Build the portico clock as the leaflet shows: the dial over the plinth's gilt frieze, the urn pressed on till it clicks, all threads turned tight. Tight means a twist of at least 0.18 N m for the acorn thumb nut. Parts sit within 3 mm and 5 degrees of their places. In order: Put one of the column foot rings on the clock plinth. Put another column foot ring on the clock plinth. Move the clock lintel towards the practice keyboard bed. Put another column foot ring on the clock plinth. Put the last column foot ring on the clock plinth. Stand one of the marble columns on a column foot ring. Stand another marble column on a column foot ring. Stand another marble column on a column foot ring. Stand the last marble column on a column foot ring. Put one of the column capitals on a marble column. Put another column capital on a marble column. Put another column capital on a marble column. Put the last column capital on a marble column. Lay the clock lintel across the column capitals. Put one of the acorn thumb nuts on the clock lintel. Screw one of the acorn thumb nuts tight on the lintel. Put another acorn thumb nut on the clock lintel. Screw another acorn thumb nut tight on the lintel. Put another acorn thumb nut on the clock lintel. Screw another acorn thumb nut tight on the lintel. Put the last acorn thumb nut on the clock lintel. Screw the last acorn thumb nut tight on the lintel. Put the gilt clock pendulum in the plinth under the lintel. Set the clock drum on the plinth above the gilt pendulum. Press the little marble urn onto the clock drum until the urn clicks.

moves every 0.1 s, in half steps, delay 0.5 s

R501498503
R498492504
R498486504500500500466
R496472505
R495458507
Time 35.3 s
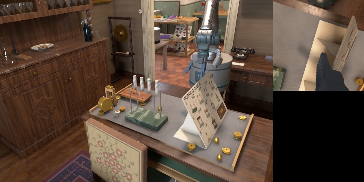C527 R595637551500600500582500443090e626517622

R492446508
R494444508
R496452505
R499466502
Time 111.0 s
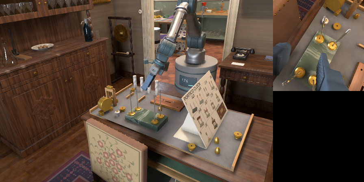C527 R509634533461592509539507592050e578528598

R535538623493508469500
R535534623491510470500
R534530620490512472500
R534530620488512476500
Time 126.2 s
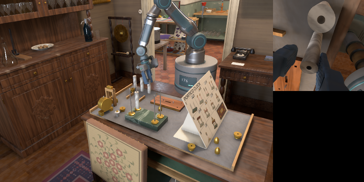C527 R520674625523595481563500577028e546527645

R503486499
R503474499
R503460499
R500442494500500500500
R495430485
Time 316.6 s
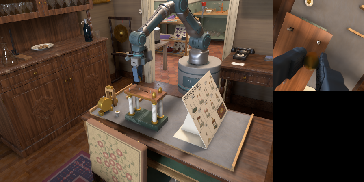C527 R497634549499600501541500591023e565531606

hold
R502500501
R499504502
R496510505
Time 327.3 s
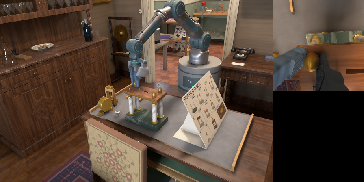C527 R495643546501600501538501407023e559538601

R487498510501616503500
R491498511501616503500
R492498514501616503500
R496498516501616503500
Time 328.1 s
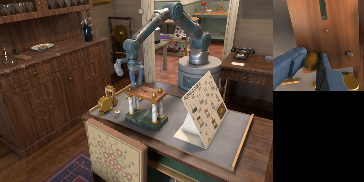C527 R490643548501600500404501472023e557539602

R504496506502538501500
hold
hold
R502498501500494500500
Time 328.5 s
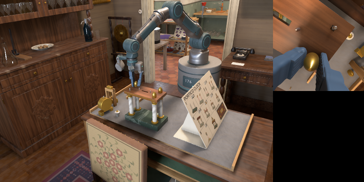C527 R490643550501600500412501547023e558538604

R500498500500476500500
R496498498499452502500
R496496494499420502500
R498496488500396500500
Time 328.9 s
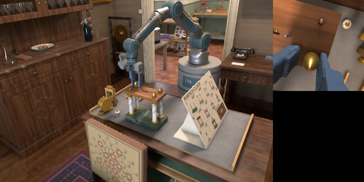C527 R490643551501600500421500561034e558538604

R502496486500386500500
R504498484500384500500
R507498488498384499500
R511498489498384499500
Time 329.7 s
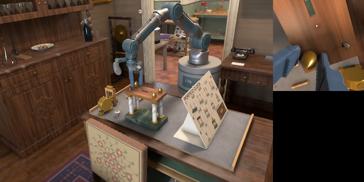C527 R489643547501600501412501453034e557540602

R517498501500384500500
R518496503500384500500
R517496507500384500500
R515496511498384499500
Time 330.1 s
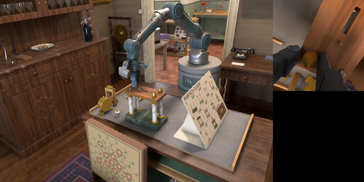C527 R492643545500600500476500403034e558539601

R512498512500382500500
R509498515500382500500
R507498514500384500500
R504496517500384500500
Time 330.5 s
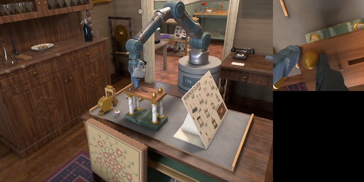C527 R495643546500600500555500417034e560537602

R502496516500384500500
R498496514500384500500
R495498513500384500500
R493498512500382500500
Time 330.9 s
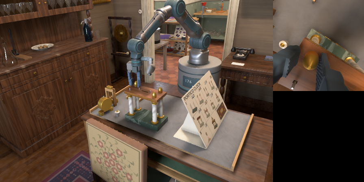C527 R496643548500600500599500485034e561535603

R491498511500382500500
R490498509500384500500
R488498504499384502500
R489496500499388502500
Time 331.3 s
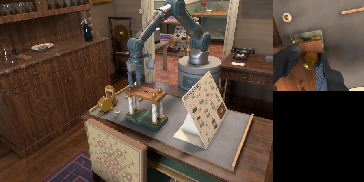C527 R495643551501600500577500563034e561534605

R493496497501406503500
R498496495501432503500
R500498494500462500500
R503498497500486500478
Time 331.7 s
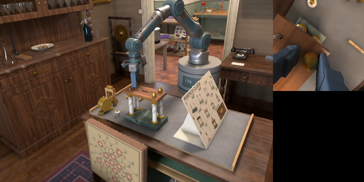C527 R493643553501600500505500600034e559536605

hold
hold
hold
hold
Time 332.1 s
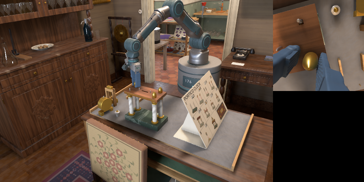C527 R491643552500600500455500589034e559537604

hold
hold
R506496502498524499500
R507496503498550499500
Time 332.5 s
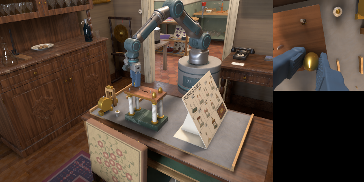C527 R491643552500600501454499589024e559537604

R512498503498580499500
R514498502500602500500
R516498498500614500500
R515498495500616500500
R514498493500616500500
R511498489500618500500
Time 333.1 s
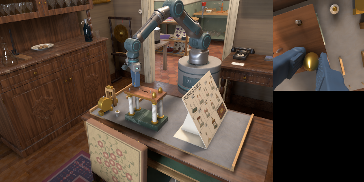C527 R492643552500600501476500597024e559536605

R509498489498618499500
R506498485498616499500
R504498486500616500500
R500498485500616500500
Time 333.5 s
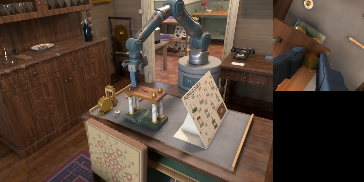C527 R494643552500600501553499585024e560535604

R497498486499616502500
R493498486497616501500
R490498487499616502500
R489498489499616502500
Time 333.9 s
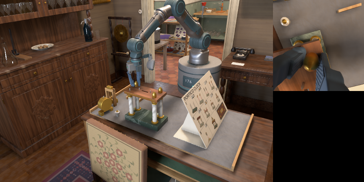C527 R496643550501600501599499517024e561536603

R486498492499616502500
R484498496498616504500
R486498498500616504500
R484498502501616503500
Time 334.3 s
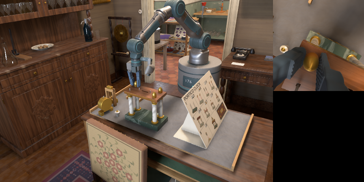C527 R496643547501600501579500438024e560537602

R485498505501618503500
R486498507501618503500
R489498511501616503500
R491498511502616501500
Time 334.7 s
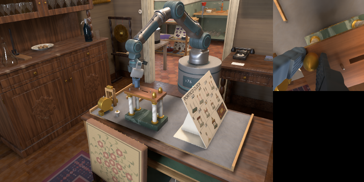C527 R494643546501600500507500400024e559539601

R494498515502616501500
R496498516502616501500
R500498515502616501500
R503498514500614500500
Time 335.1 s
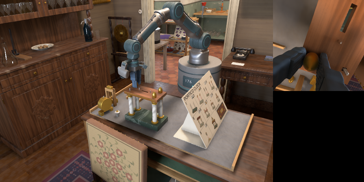C527 R491643546501600500431501428024e558540602

R505498513500594500500
R505498509502568501510
R504498506503538499500
hold
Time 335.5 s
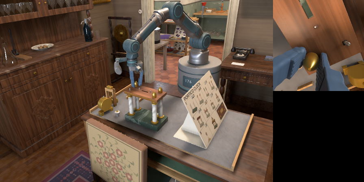C527 R490643549501600500400501502024e557539603

hold
R504496502500494500500
R500496500500476500500
R496496498499452502500
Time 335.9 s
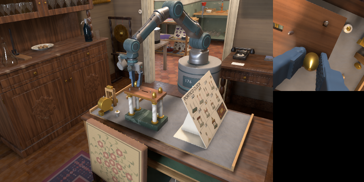C527 R490643550500600500419500559024e558538604

R496496494499422502500
R498496488500398500500
R502496486500388500500
R504498484500386500500
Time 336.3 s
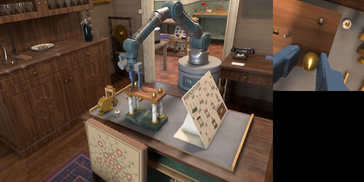C527 R490643551501600500419500559035e557538604

R510498487500384500500
R511498489498384499500
R513496490498384499500
R514496493498386499500
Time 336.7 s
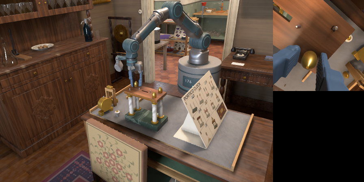C527 R489643549500600500400500504035e557540603

R518496494499386502500
R518498499499384502500
R517496501500384500500
R518498503500384500500
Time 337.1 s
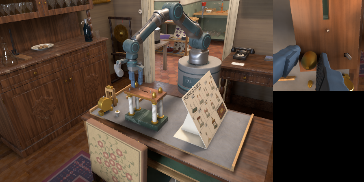C527 R490643546501600500429501429035e557540601

R517498507500386500500
R515496511500386500500
R512496512500384500500
R510498513501384498500
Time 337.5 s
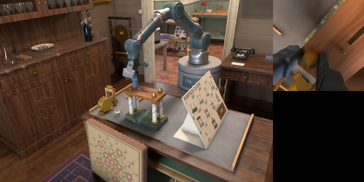C527 R493643545500600500504500400035e559539601

R507498514501386498500
R504496517500386500500
R502496516500384500500
R500496515500384500500
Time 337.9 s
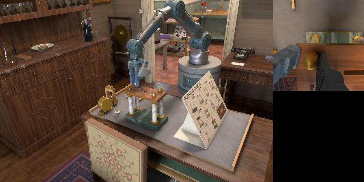C527 R495643546500600500576500435035e561536602

R496498514500384500500
R493498512500388500500
R492498508500408500500
R493498501500434500500
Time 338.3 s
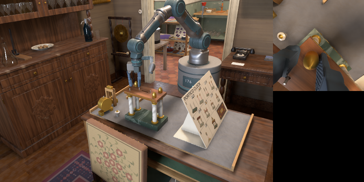C527 R496643549500600500599500512035e561535604

R498498499500464500500
R501496498499486502478
R501496498
hold
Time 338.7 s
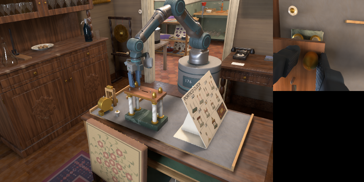C527 R495643552501600500560500580035e560535605

hold
hold
hold
R503496497500526500500
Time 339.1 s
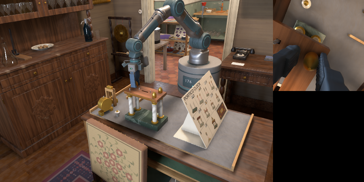C527 R494643552501600500540500592025e560535605

R506496496500554500500
R508496492499586502500
R508496490500608500500
R507496488500620500500
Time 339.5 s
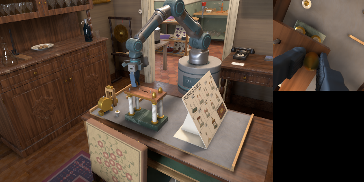C527 R494643552501600500540499592024e560535605

R505496487500622500500
R502496486500624500500
R499496487499624502500
R495496487499624502500
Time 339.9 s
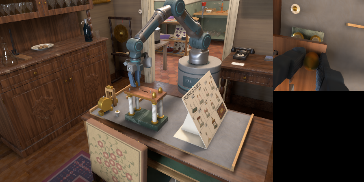C527 R495643551501600501581499558024e561535604

R492496488499622502500
R489496489499622502500
R489496491499622502500
R487496495499614502500
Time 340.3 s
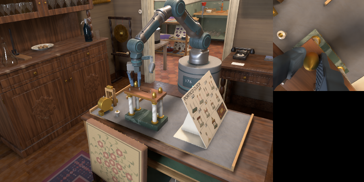C527 R496643548501600501597499476024e561536603

R488496497499604502500
R489496500501594503500
R490496502501586503500
R494496504499578502500
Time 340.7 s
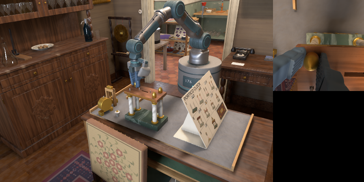C527 R495643546502600501545500411024e559538602

R497496503499574502500
R496496505500574500500
R496496505500574500500
R496496505502572501500
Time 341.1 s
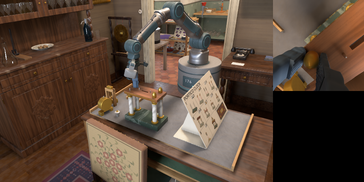C527 R492643546501600500480500402024e558539601

R498496506502570501500
R498498506500566500500
R500498506500562500500
R500498506500556500500
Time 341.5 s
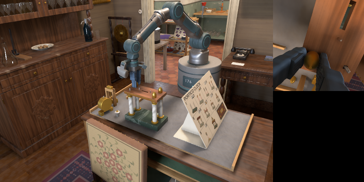C527 R491643547501600500434500425024e558540602

R500498504500548500500
R500498504502530501500
hold
hold
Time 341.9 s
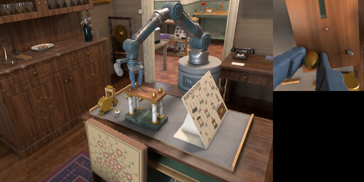C527 R490643548501600500407500463024e557539602

hold
R501496503499516502500
R500496504499532502500
R500496504500542500500
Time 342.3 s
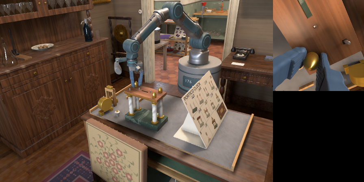C527 R490643548501600501401501485024e557540602

R502498505500540500500
R500498504500526500500
hold
hold
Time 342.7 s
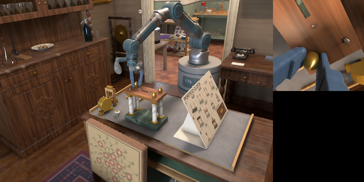C527 R490643549500600500400500495024e557539603

R502496501500500500510
R502496501500500500509
hold
hold
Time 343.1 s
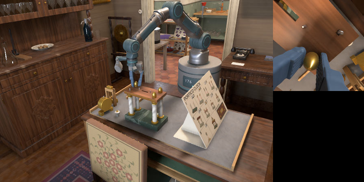C527 R490643549500600500401500514025e557539603

R504498502
hold
hold
hold
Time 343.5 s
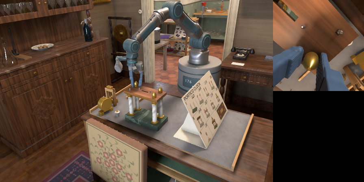C527 R489643549500600500401500514034e557539603

hold
R507498499
R508498497
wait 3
R504494500
R504488500
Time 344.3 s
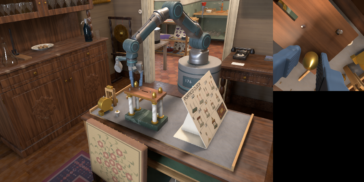C527 R490644549500600500401500514034e557539603

R502476501
R501462503
R499452508500492500500
R495452513500480500500
R490464520498462499500
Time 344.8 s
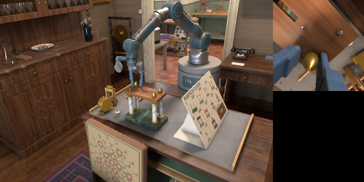C527 R490643549500600500401500514034e558539603

R488480530498446499500
R484502539500432500500
R482518542501422503500
R479532541500418504500
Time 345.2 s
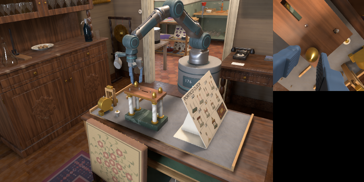C527 R489635550500600500400500508034e559536605

R474538541500416504500
R470544540500416506500
R469548537499416508500
R468550534499416508500
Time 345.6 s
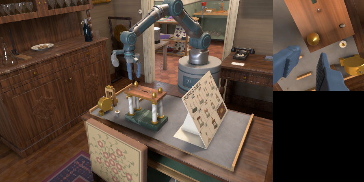C527 R485635557500600500407500463034e557535608

R468552534498416510500
R468552534498418510500
R470552535497420512500
R471552538497420512500
